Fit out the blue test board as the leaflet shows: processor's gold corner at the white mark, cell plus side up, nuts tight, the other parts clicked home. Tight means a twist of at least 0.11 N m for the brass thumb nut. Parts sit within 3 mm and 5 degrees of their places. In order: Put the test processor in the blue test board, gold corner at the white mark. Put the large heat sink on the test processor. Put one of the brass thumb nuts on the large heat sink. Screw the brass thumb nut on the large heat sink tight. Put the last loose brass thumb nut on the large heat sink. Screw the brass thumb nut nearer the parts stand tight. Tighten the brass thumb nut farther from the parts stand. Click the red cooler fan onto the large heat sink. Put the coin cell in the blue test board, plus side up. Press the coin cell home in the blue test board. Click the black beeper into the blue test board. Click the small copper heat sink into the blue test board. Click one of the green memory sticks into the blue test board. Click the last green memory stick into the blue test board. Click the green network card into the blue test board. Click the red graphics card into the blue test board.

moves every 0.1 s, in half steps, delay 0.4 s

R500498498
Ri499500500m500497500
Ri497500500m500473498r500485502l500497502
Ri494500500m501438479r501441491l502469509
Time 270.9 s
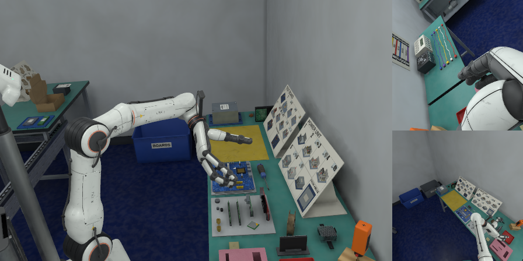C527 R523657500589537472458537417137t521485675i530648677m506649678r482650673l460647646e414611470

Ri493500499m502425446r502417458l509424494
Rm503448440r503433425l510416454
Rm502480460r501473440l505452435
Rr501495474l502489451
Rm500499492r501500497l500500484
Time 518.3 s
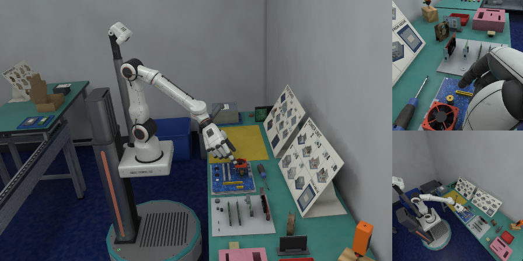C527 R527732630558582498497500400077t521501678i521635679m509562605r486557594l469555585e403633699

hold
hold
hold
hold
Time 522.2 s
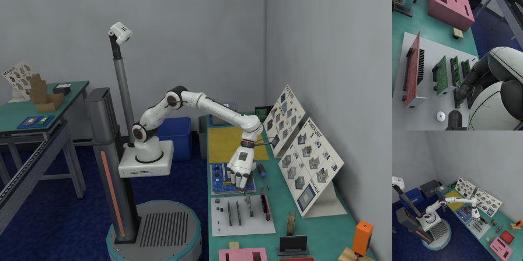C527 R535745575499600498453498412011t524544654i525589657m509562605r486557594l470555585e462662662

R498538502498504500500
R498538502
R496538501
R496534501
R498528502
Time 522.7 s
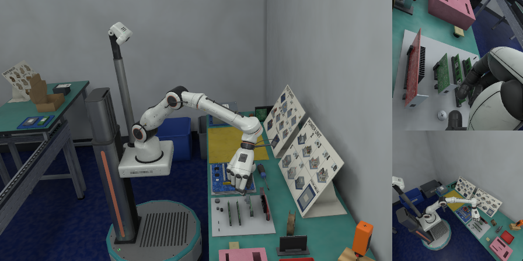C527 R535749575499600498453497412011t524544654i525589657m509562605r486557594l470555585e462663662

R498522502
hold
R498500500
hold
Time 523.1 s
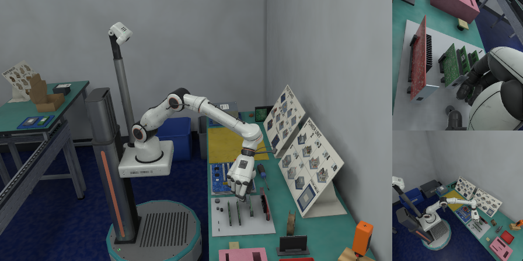C527 R535757575498600498452497412011t524544654i525589657m509562605r486557594l470555585e464665661

hold
R498498502
R498500502500496500500
R498502502500494500500
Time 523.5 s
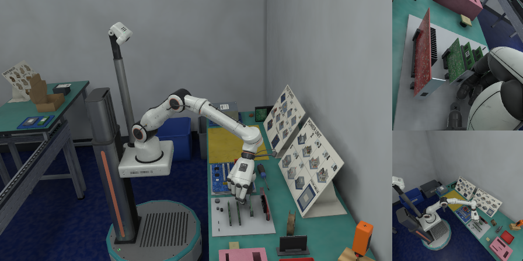C527 R535760575498600497452497412011t524544654i525589657m509562605r486557594l470555585e464666661

R498502502
R498502500
R498504500
R498498500m499500500
hold
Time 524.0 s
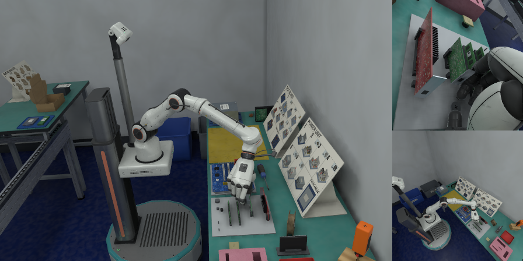C527 R535761575498600497454497411011t524544654i525589657m509562605r486557594l470555585e464666661

hold
hold
hold
hold
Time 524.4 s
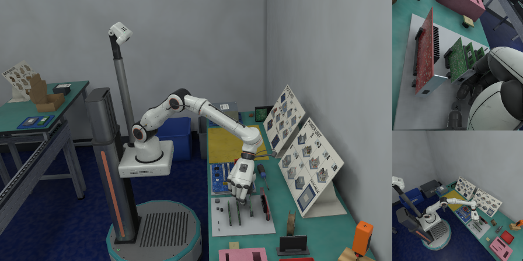C527 R535761575498600497454497411011t524544654i525589657m509562605r486557594l470555585e464666661

hold
hold
R498500502
hold
hold
R498500500
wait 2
R497500503t500504500i500496500
Rt500505500i500495500
hold
Rt500503500i500495500
hold
Rt500502500i501495500
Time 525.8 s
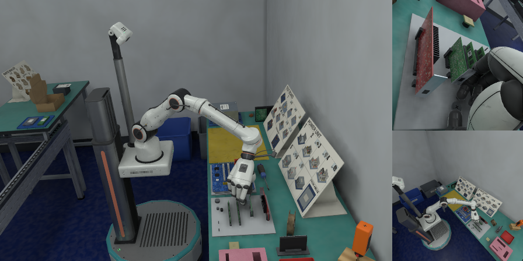C527 R535761575498600497454497411008t524546654i525588656m508562605r486557594l470555585e464666661

Rt500499500i500499500
R498502502t500501499i500497499m501500498r500500498l500501498
Rt500502498i500497498m501500495r500500496l501500496
R498500502t500504499i500496499r500500496l501501496
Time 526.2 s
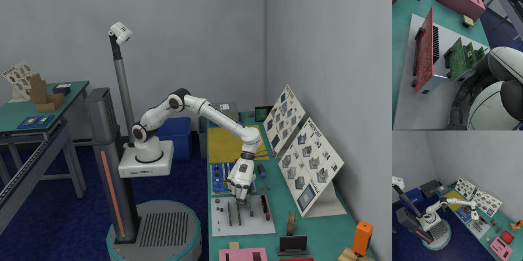C527 R535761575498600497454497411002t524549655i525584657m508562605r486557594l470555585e464666661

Rm500500495r500500496l501501496
Rm500500496r500500496l500501496
Rm500500496r500501496
Ri501496498m500500496r500501496l500501497
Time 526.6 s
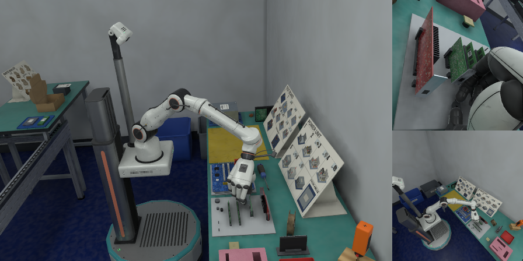C527 R535761575498600497454497411003t524549654i525583656m509562601r486557591l470556582e464666661

hold
Rt501504498m500501497r499501497l500501498
R498496500
R498490500m500501498r499502498l500501499
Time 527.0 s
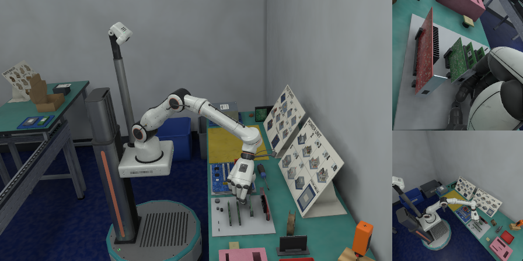C527 R535761575498600497454497411003t524549655i525583657m509562596r486557586l470557577e464666661

R498484502t500503499i500497499
R498480502t500502499i500498499m500500502r500501501l501499501
R498482502m500500503r500500502l501499502
R498488500m500500503r500499503l501499502
